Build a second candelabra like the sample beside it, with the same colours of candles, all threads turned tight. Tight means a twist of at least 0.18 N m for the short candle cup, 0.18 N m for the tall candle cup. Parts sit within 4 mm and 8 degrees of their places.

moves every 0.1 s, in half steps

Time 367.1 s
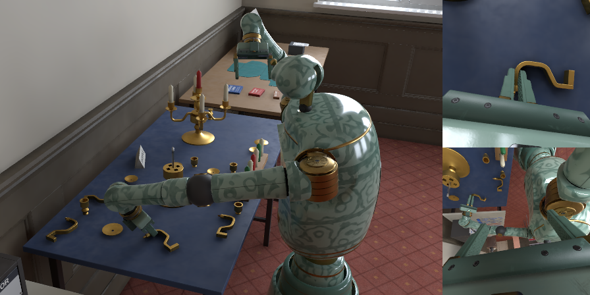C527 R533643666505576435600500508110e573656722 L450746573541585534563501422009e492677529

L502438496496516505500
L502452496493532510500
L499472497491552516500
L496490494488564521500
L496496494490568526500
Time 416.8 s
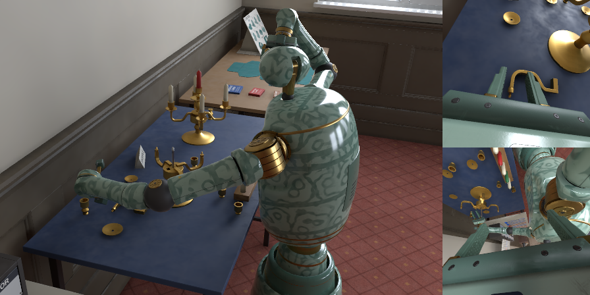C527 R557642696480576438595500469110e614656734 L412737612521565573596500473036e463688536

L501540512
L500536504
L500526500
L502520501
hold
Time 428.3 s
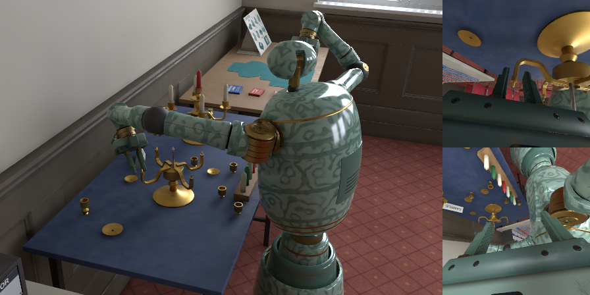C527 R580651717472579446589500454088e647655736 L434714619537578449582499558026e455654590

R479604552522486490500 L489430534512508508500
R475616550526486490500 L507432527527518519500
R476618548526486490500 L528432517543528526500
R475616546526488492500 L542428499553534528500
R473616545526488492500 L546426481555536525500
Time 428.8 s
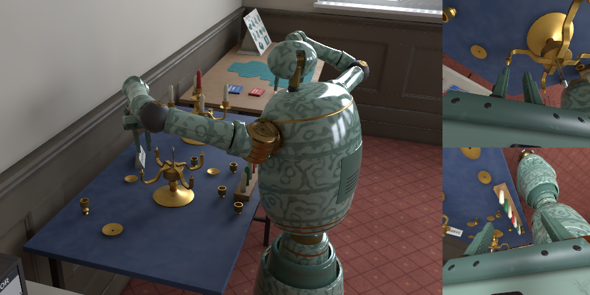C527 R573681731486591461594500466088e648655736 L439696623511596473593500538026e455644574

R471618546526486492500 L550426463555536518500
R467616544525486494500 L552426447555538514500
R464616545524488495500 L556424433551538508500
R462616546526488496500 L558424425546538505500
R459614547526488496500 L559426422541536501500
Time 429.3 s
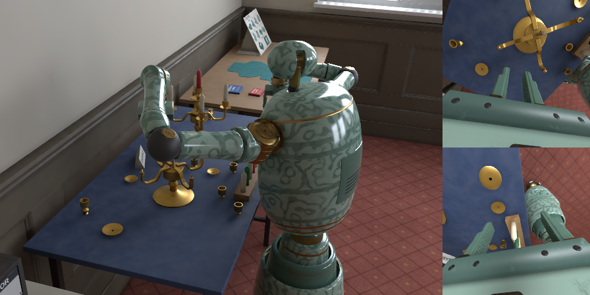C527 R565712743496598480597500478088e639664742 L453677607498599517600501505026e466648536

R456612548524488495500 L558426419538536499500
R454608549523488497500e451558517 L558424421533534495500
R451602550522488499500 L558426425529534493500
R459580543520490500500 L549436439520528494500
R467560534515492500500 L538450456513522495500
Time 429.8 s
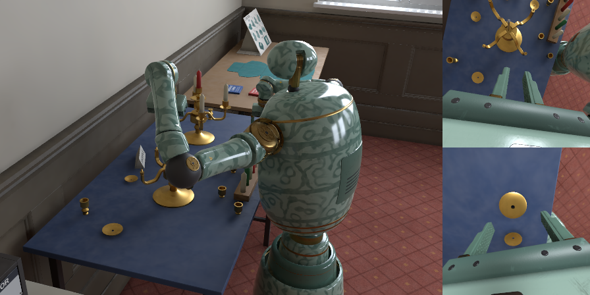C527 R554737754500600497599500488088e627679746 L467659589509591541597501477026e480656516

R480532520 L521472477508514497500
R490512507504500500500 L510490492503506497500
hold
hold
L500500500
hold
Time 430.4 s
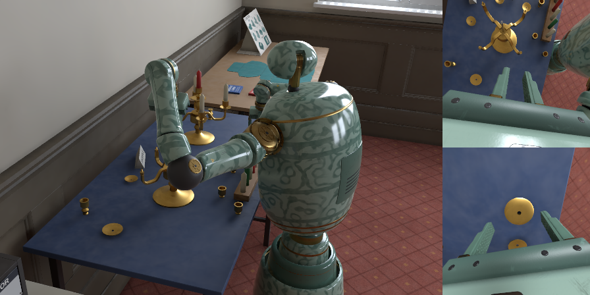C527 R552740756500600500599500489088e624681747 L468657587512590542596500473026e481657515

L500500500
hold
L500500500
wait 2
R505516498 L500498500
R510536498
R510544498
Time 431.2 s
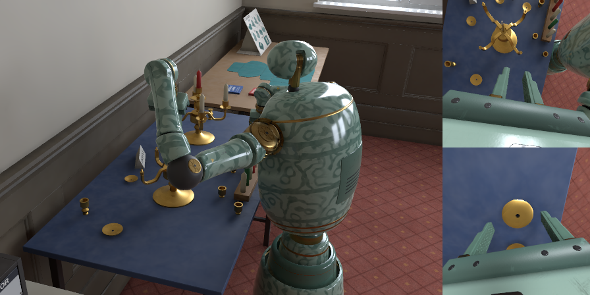C527 R554745756500600500599500489088e624682746 L468657588512590542596500473026e481657515

R507540499
R505530498
R503520499
R500510500
hold
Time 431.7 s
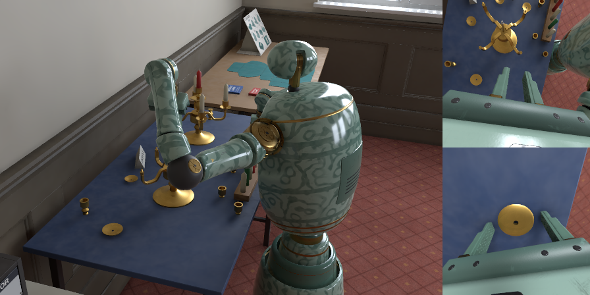C527 R554750756500600500599500489088e625684746 L468657587512590542596500473026e481657515

R501502498500500500460
R501502498500500500460
R501502498500500500460
R503502499500500500490
R502502501498500499490
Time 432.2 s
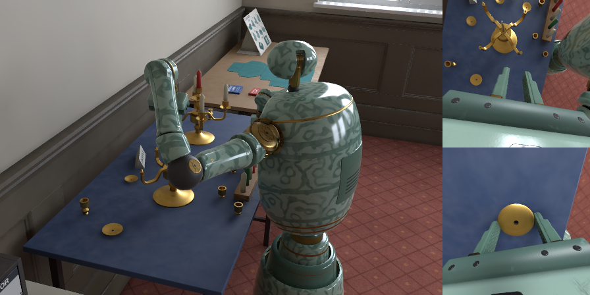C527 R554750756500600500599500489065e625684745 L468657587512590542596500473026e481657515

R500502500498500499490
R500502500500500500500
hold
hold
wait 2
R503480499
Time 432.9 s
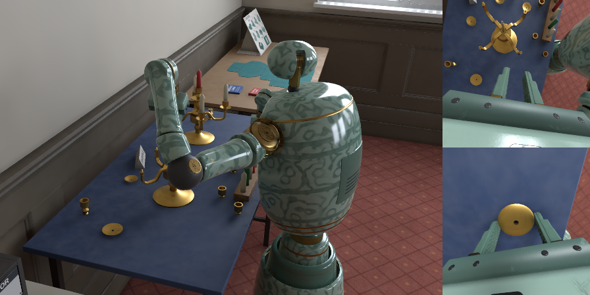C527 R554750756500600500599500489065e625684745 L468657587512590542596500473026e481657515

R499454497500498500500
R486432487502490501500
R472422470504478500500
R455422453505464498500
R445424442506454501500
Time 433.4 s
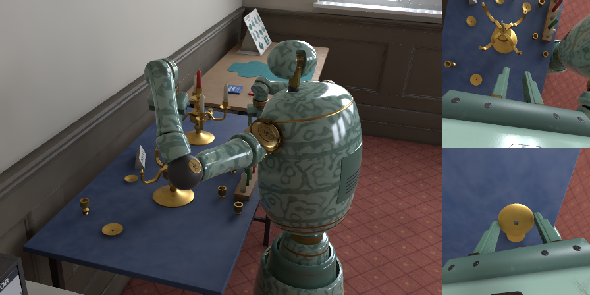C527 R547732749500600503600500508065e621681748 L468657588512590542596500473026e481657515

R439426435506448501500
R438428433505446502500
R438430433504446502500
R443436437502448501500
R453448448502456501500
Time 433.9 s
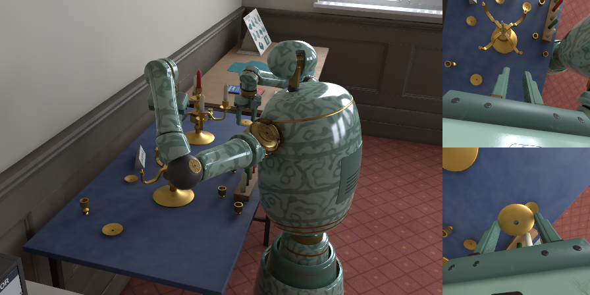C527 R532715732496600507585499553065e602678751 L468657588512590542596500473026e481657515

R465462460500468500500
R481478478500482500500
hold
hold
hold
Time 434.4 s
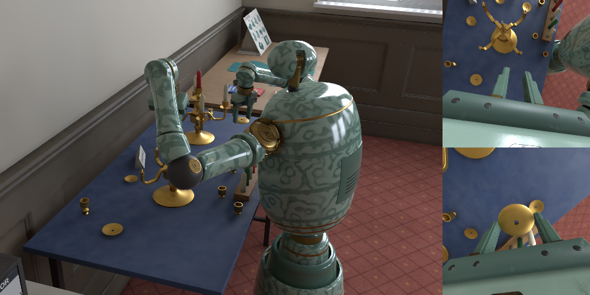C527 R528711728496600506578499562065e595675751 L468657588512590542596500473026e481657515

hold
R501498498 B500501501
B499504509
B497511524
B495519541
R498496495500500500500 B493527555
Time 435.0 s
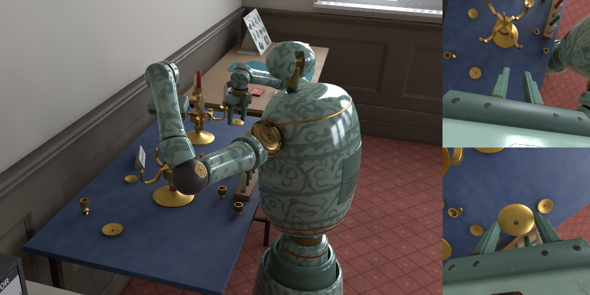C527 R519711720495600506574500567065e584675747 L469657577509590543598500479026e486657505

B492531564
R501498498 B491533570
B491532569
B492530563
B493525553
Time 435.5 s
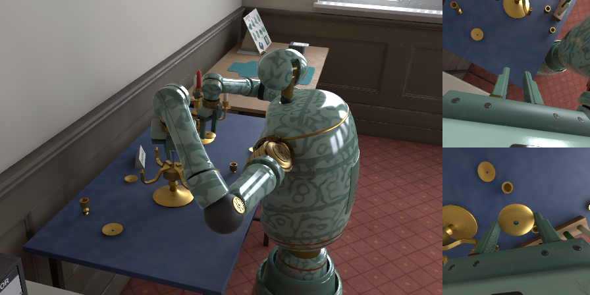C527 R490711684494600505556500583065e547675727 L475657532499590544600500503026e509657468

B495518539
B498510522
hold
hold
hold
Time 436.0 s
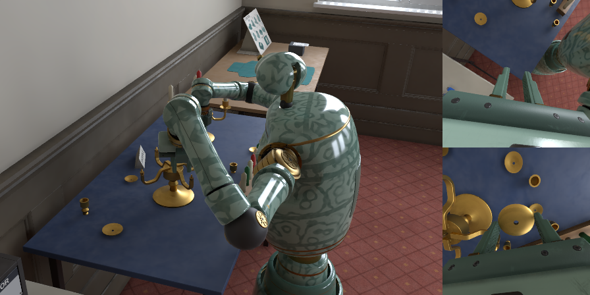C527 R483711673494600504550500587065e536675718 L479657520496590544599500510026e518657458

hold
hold
hold
hold
R490480474500482500500
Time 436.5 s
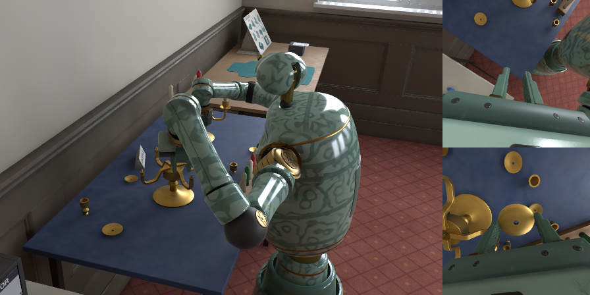C527 R483711673494600504550500587065e537675719 L479657520496590544599500510026e518657458

R477460444500462500500e449466477
R470446416499446497500e426452460
R469440398500436496500
R471442388499432493500
R475446390499434493500
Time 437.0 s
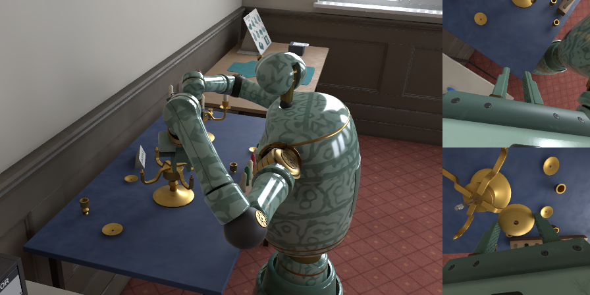C527 R475699651496600501504499600065e518664707 L479657520495590544599500510026e517657458

R480458408499444493500
R485470432501460494500
R493484462500478496500
hold
hold
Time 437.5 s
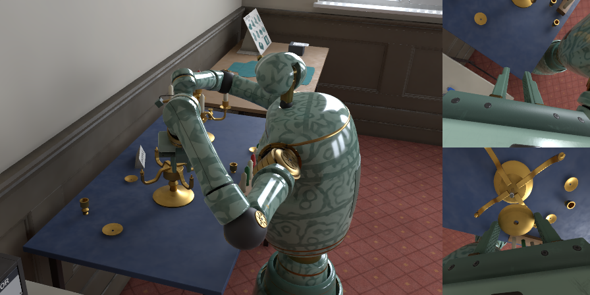C527 R472692636501600501473500596065e508656695 L479657520496590544599500510026e517657458

hold
hold
hold
R483508494
R466518489
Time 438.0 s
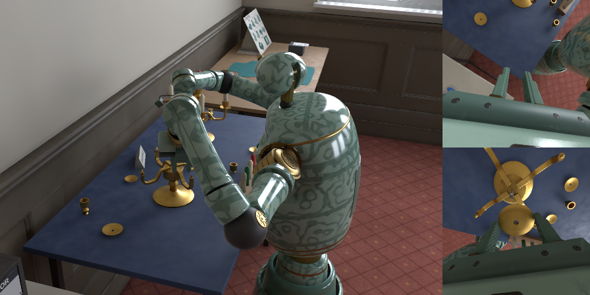C527 R471693636500600500473500596065e507657694 L479657520495590544599500510026e517657458

R457522487499500502500
R459520488
R473516492
R486514496
R496510498
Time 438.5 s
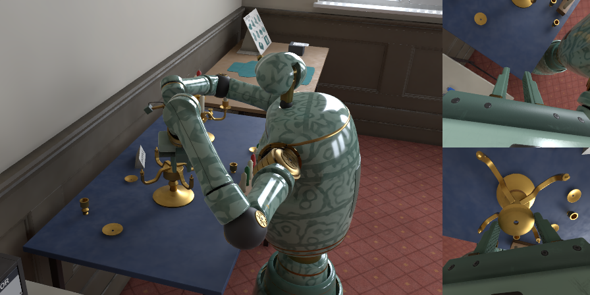C527 R462698633500600500473500596065e504659690 L479657520496590544599500510026e517657458

R500508500
R503506499498500499500
hold
R502498501
hold
hold
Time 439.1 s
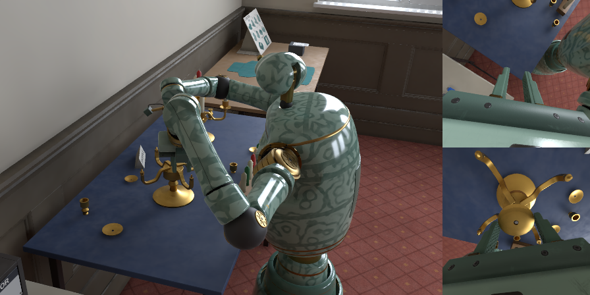C527 R462699633500600499473501596065e504660690 L479657520496590544599500510026e517657458

hold
hold
R502498501
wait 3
R502504501
R501512498
R501516498
R501514498
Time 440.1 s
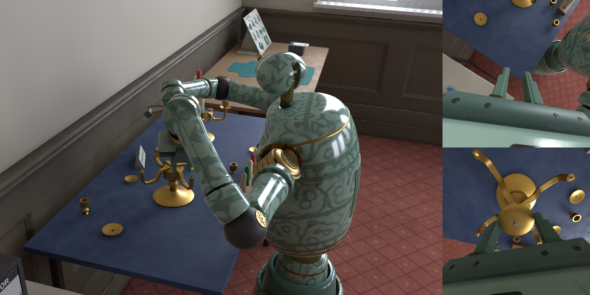C527 R462702633500600499473501596065e504662690 L479657520496590544599500510026e517657458

hold
R502506501
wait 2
R499504502
R497502501
R498502499
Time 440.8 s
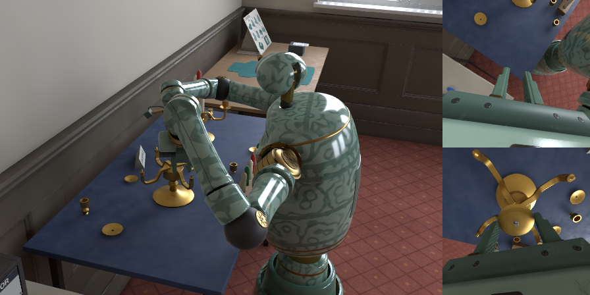C527 R462702633500600499473501596065e504662690 L479657520495590544599500510026e517657458

R502502496
hold
R506502496
R507502499
R506502501
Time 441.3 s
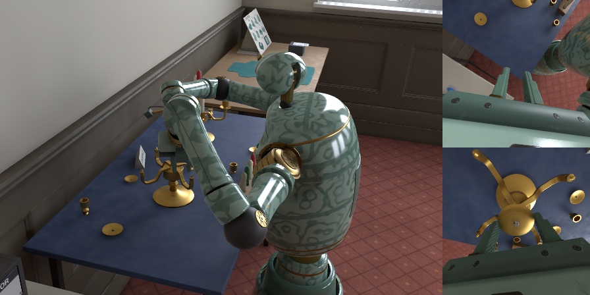C527 R462702633500600500474500596065e504662690 L479657520496590544599500510026e517657458

R505502502
R503502503
R500502504
R497502503
R496502500
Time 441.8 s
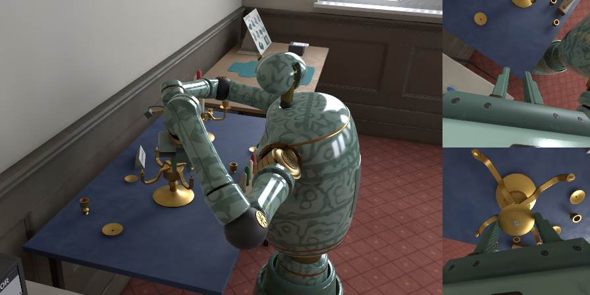C527 R462702633500600499473501596065e504662690 L479657520495590544599500510026e517657458

R497502497
R501504498
R503506499
hold
hold
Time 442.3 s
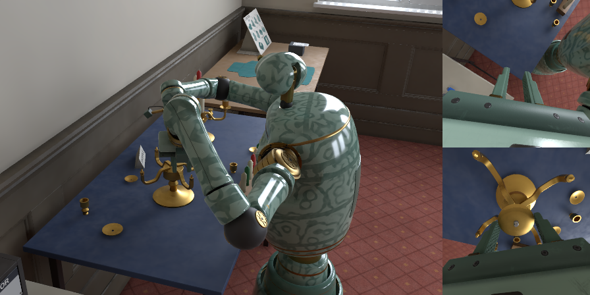C527 R462702633500600499474501596065e504662690 L479657520496590544599500510026e517657458

R504504495
R505502494
R504500495
R507496499
R506496501
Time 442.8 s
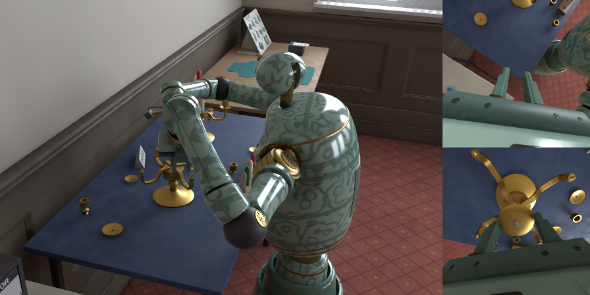C527 R462702633500600500474500596065e504662690 L479657520496590544599500510026e517657458

R505496504
R503496503
R500498504
R497498501
R496498500
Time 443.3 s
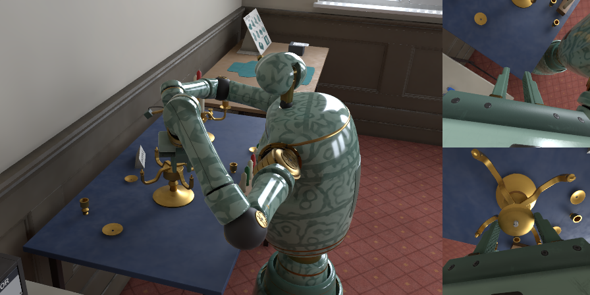C527 R462702633500600499473501596065e504662690 L479657520495590544599500510026e518657458

R497498497e496506494
R498498495
R502498495
hold
R503500499
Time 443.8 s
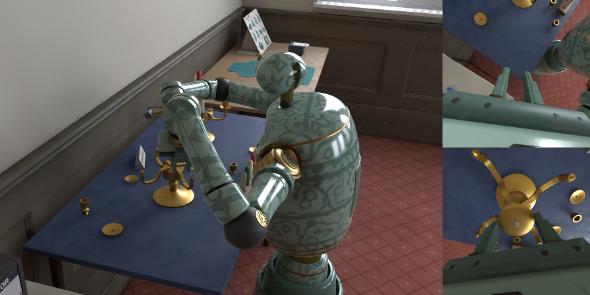C527 R462702633500600500474500596065e504663690 L479657520496590544600500510026e517657458

R502502501
R502502501
hold
hold
R502514501
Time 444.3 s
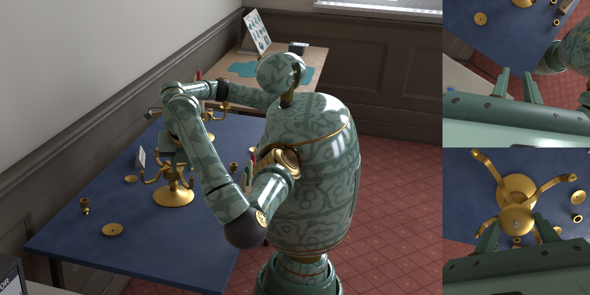C527 R462703633500600499473501596065e504663690 L479657520496590544599500510026e517657458

R502530501
R500540500
R500540500
R501538498
R503534499
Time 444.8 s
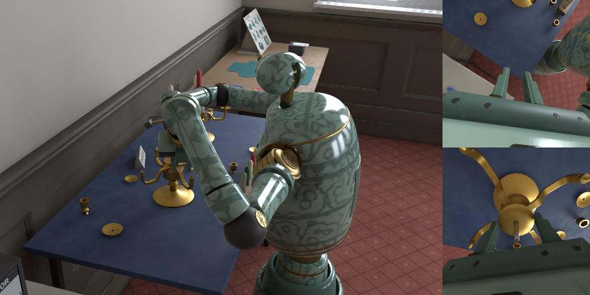C527 R462713633500600499473501596065e504669690 L479657520496590544599500510026e517657458

R503526499
R500518500
R500508500
hold
hold
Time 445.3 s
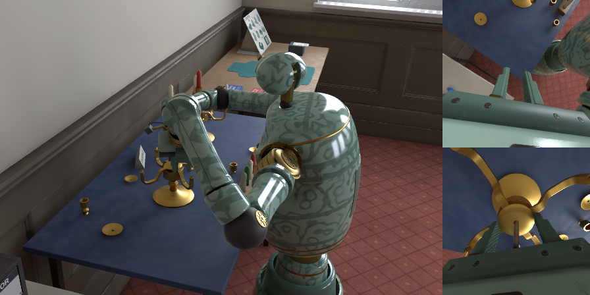C527 R462717633500600499474501596065e505672690 L479657520496590544599500510026e517657458

R502500501500500500518
hold
hold
hold
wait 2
R501470498
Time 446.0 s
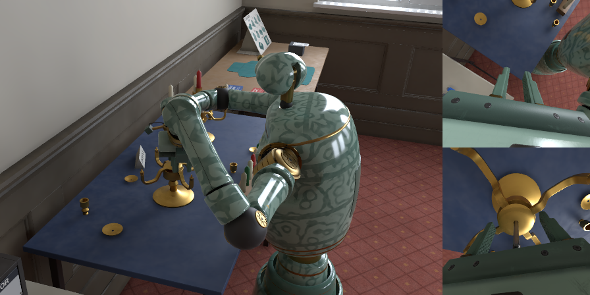C527 R462717633500600499474501596083e505672691 L479657520496590544599500510026e517657458

R501440498
R501420498
R504416502500500500467
R515420511500506500500
R531430525502516501500e516466523
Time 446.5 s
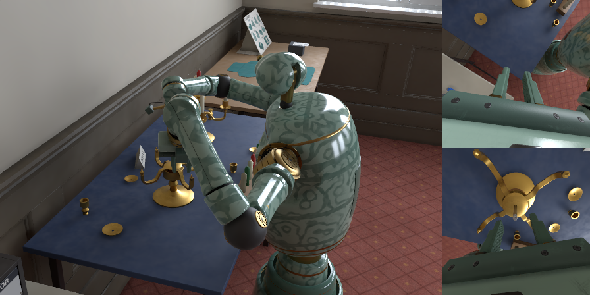C527 R464697634500600499476501597050e505660691 L479657520496590544599500510026e517657458

R557456548502532501500
R581480569500546500500
R596494583500552500500
R597496587501556498500
R594498588501558498500
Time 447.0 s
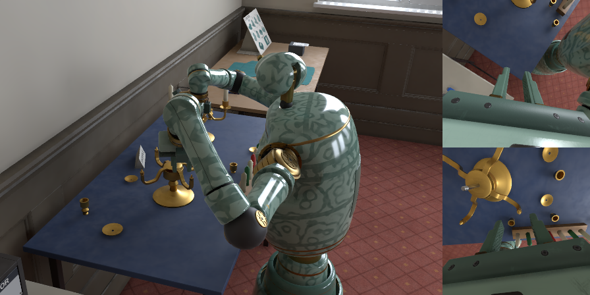C527 R485692653499600500519500598050e520661708 L479657520496590544600500510026e517657458

R591500591501560498500
R586502596501560498500e617504566
R583504599500562496500
R577506603500566496500
R571512606499568497500
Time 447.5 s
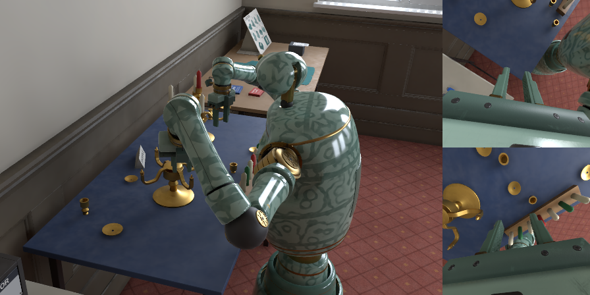C527 R506693678500600500568501573050e551663725 L479657520496590544600500510026e518657458

R560516610499568497500
R550518608501568498500
R536518591501558498500
R522516569501544498500
R511510538501524498500
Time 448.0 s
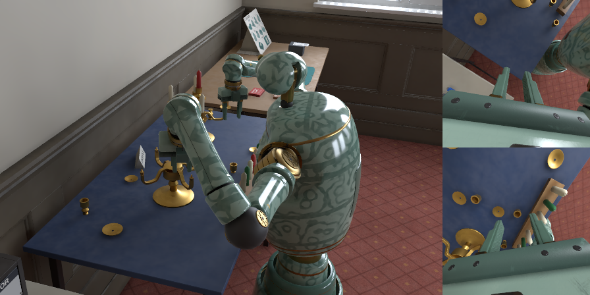C527 R516697701501600498595500532050e580662727 L479657520495590544599500510026e518657457

R504504515
hold
hold
hold
B499497501
B498491502
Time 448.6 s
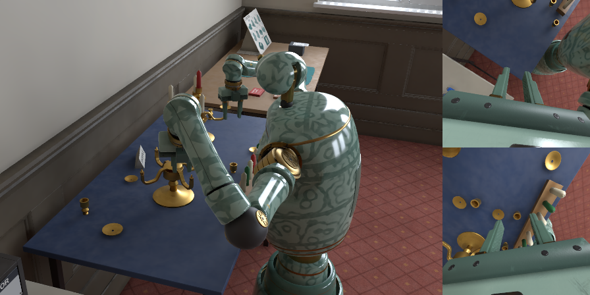C527 R517697702501600499595499531050e581661727 L479657520496590544599500510026e518657458

B497483504
B495476506
R501500503 B494470507
B493465508
B492460510
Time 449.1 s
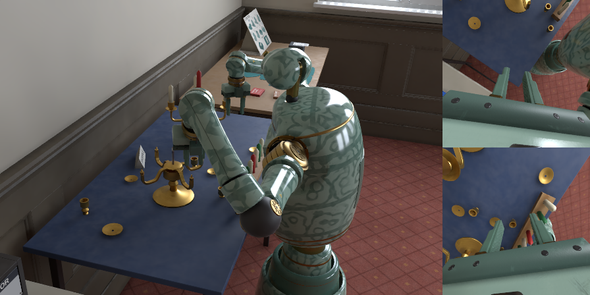C527 R520697714501600499594500533050e584661739 L487657531494590544599500513026e526657469

B491455511
B490451512
B490449512
B489446513
B489445513
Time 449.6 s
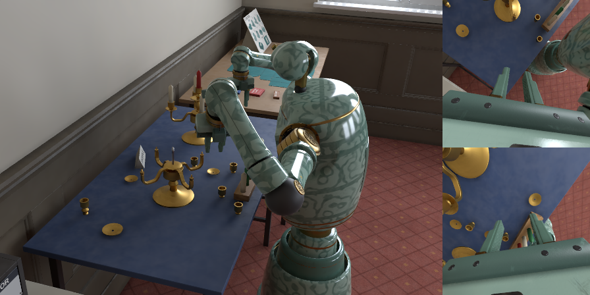C527 R525697736501600499593500537050e588661763 L501657552493590543599500517026e542657490

B489444513
B489445513
B489446513
B490448513
B491451512
